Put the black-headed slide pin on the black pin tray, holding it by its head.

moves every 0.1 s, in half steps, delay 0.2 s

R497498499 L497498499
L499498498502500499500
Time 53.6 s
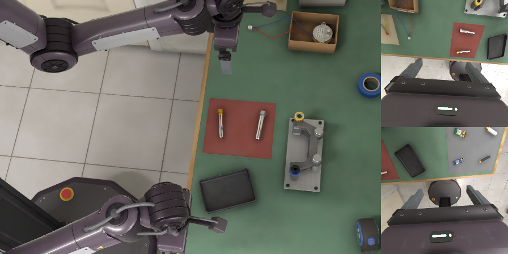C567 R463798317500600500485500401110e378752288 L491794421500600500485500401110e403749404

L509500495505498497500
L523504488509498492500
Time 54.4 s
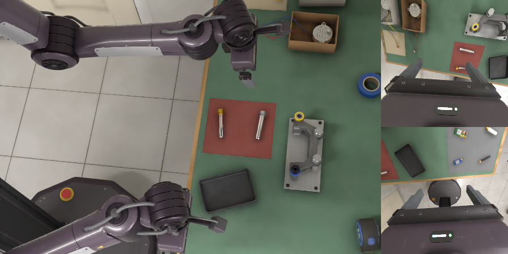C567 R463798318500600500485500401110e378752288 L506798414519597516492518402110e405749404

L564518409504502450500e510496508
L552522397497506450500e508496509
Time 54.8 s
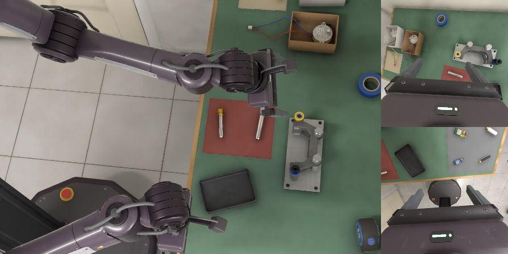C567 R463798318500600500485500401110e378752288 L521803396550584523501526404110e407747408

L504530396480518463500e505496511
L489532403478520472500e504496510
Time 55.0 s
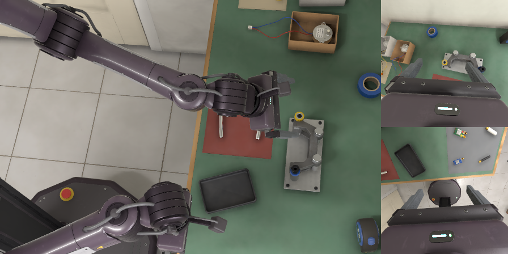C567 R463798317500600500485500401110e378752288 L525806384565574518501522403110e408747409

L479530417477520479500e505496509
L477526432479518485500e505496509
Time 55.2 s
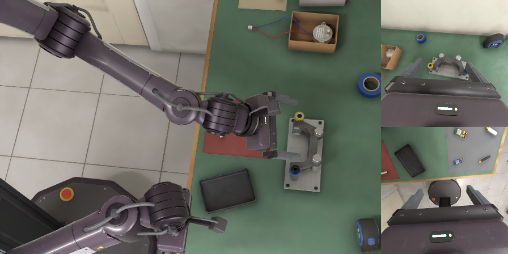C567 R463798317500600500485500401110e378752288 L525809373574567507497515401110e408746410

L477520448482514490500e506498506
L482514467489510493500e504498502
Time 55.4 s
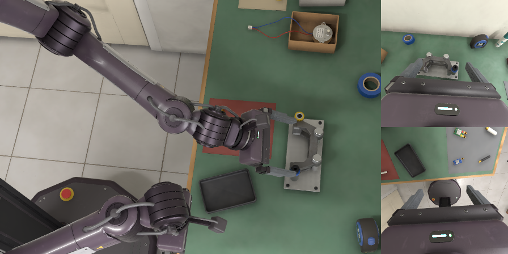C567 R463798317500600500485500401110e378752288 L523813365579561497490507401110e409746411

L488506481493506497500e504498500
hold
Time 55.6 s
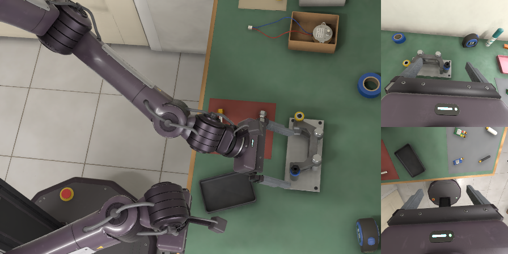C567 R463798317500600500485500401110e378752288 L521815360581558490486501401110e409746412

L497498499500500500500
hold
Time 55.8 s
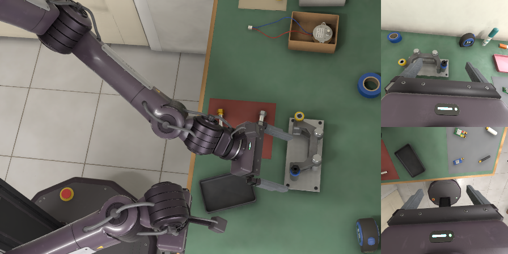C567 R463798317500600500485500401110e378752288 L520816358581557487485500401110e409746413

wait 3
L496496498
hold
hold
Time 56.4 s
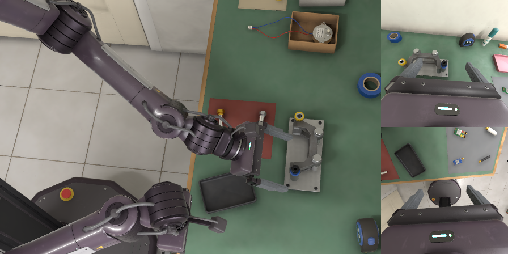C567 R463798317500600500485500401110e378752288 L520816359581558488485500401110e409746413

L503508498500500500460
L511518498500500500460
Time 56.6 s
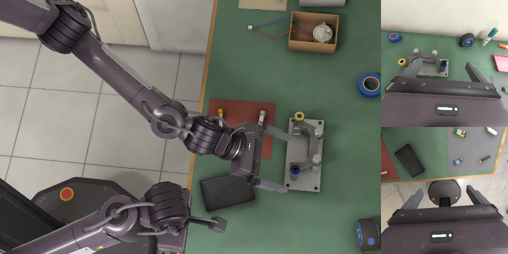C567 R463798317500600500485500401110e378752288 L520815358581558488485500401110e409746413

R499500498 L514522496500500500460
L512522497500500500460
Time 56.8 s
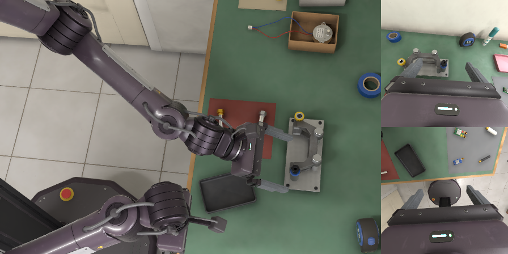C567 R463798318500600500485500401110e378752288 L521817358581558488485500401110e409746412

L511518495500500500460
L511516498500500500463
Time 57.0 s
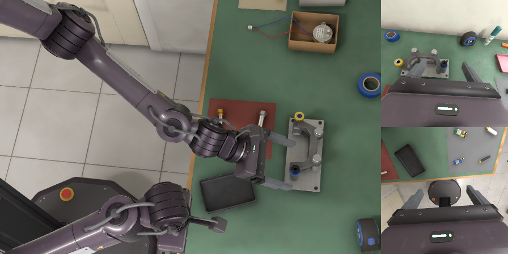C567 R463799317500600500485500401110e378752288 L523820358581558488485500401083e411746409

L508512497
L503508501
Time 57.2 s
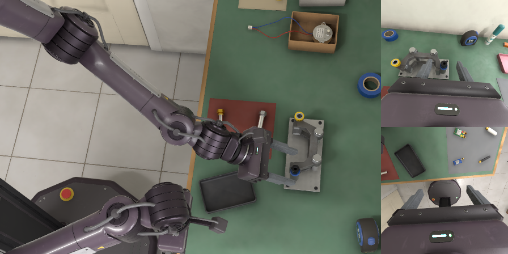C567 R463799317500600500485500401110e378752288 L524822358581558487485500401054e413745407

L499502498
hold
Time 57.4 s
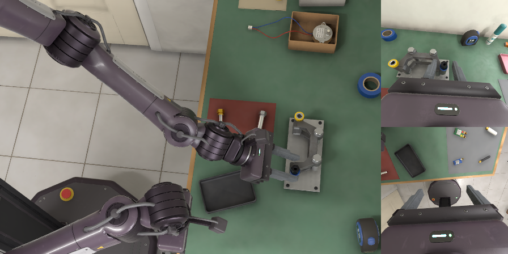C567 R463798317500600500485500401110e378752288 L525824358581558487485500401039e414745404

hold
hold
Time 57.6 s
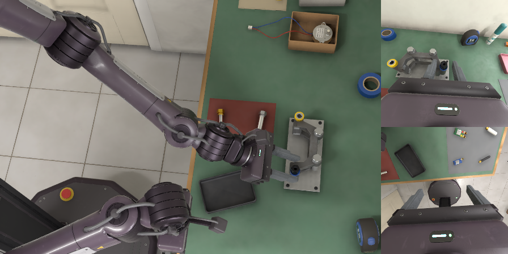C567 R463799317500600500485500401110e378752288 L525824357581558487485500401039e414745404

L498498501500500500461
hold
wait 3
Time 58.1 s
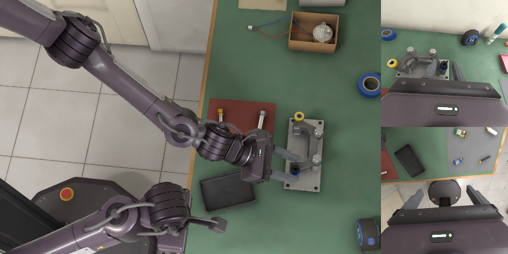C567 R463799317500600500485500401110e378752288 L525824358581558487485500401039e414745404

hold
hold
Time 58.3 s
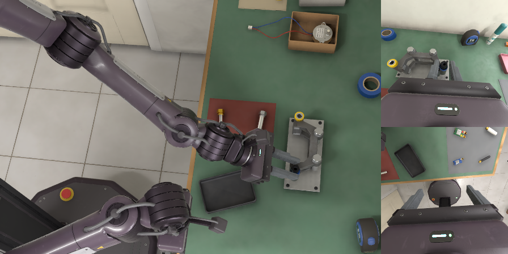C567 R463799317500600500485500401110e378752288 L525824358581558487485500401019e414745404

hold
L498492497
L499482498
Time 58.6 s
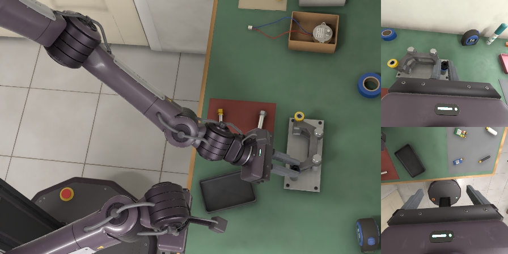C567 R463799317500600500485500401110e378752288 L525824358581558487485500401016e414745404

L497466499
L497452499
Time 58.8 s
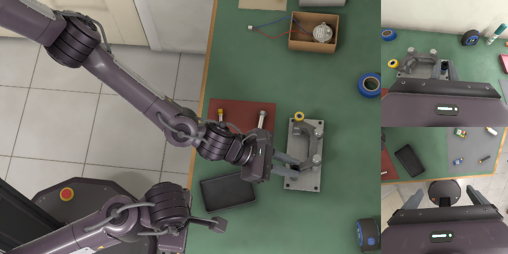C567 R463799317500600500485500401110e378752288 L525823358581558488485500401016e414745404

L497446499
L497444499
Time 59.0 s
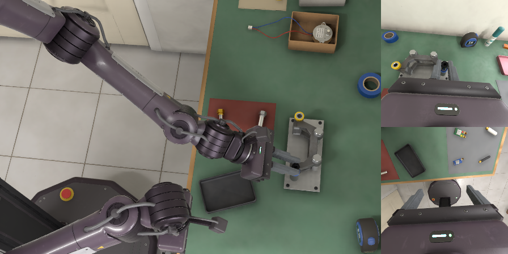C567 R463799317500600500485500401110e378752288 L525819358581558488485500401016e413745406

L499450498
L499458498
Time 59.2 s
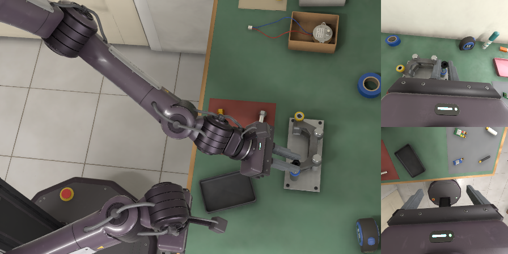C567 R463799317500600500485500401110e378752288 L525813358581558487485500401016e412745410

L499470498e506494513
hold
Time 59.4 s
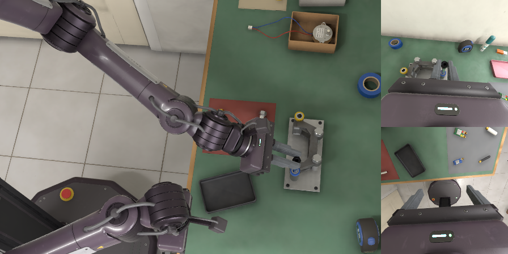C567 R463799317500600500485500401110e378752288 L525808358581558487485500401016e411745413

hold
L497498499
